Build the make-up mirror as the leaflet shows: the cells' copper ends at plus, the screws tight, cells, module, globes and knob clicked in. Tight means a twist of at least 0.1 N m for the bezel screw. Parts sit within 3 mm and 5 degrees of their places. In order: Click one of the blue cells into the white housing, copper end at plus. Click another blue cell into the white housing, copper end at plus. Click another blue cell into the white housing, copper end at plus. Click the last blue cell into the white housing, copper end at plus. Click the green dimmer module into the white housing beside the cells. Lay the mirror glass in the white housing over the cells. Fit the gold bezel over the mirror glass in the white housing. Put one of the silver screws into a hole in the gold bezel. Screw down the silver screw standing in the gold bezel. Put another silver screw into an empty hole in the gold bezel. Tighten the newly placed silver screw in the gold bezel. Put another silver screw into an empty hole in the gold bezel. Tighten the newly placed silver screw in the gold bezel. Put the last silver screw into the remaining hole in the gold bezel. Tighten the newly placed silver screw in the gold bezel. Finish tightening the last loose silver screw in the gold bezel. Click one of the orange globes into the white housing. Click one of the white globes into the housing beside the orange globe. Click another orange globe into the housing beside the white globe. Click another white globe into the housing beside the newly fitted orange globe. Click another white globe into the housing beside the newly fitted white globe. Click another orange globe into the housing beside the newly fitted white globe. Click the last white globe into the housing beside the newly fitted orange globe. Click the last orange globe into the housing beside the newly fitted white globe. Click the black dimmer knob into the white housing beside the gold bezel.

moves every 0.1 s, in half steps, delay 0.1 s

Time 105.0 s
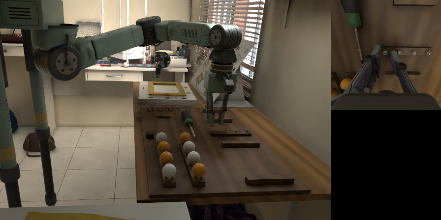C520 R542579450500600500599500513020e486520521

R500524498
R500512500
hold
hold
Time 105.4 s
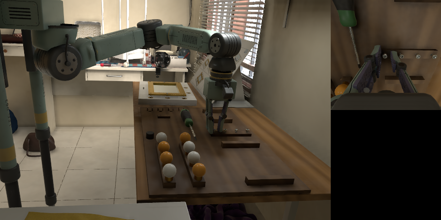C520 R542583450500600500599500513020e487522521

R500500500500500500480
hold
hold
hold
hold
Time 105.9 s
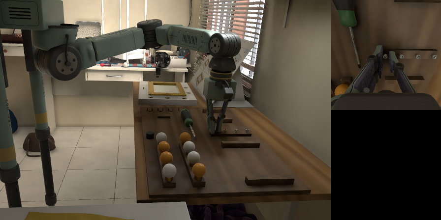C520 R542583450500600500599500513010e487522521

hold
hold
hold
hold
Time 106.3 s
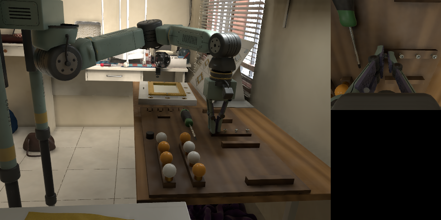C520 R542584450500600500599500513008e487522521

hold
R500466500
R500436502500498500500
R494436511500486500500
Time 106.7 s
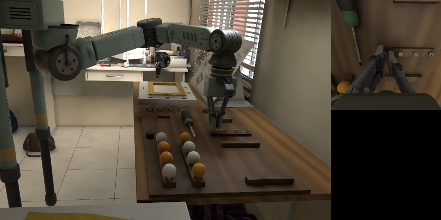C520 R542579450500600500599500513008e487521521

R490456520500470500500
R488476530500460500500
R485490536500452500500
R479498545500440500500
